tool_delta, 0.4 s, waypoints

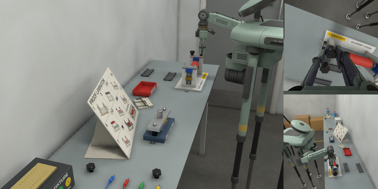R 403 548 1952, 0 100 0, -3 0 -100, 32. Base. Camera 735, -1 41 91, 100 3 0

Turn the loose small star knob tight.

R500501500499500610492 B500500500
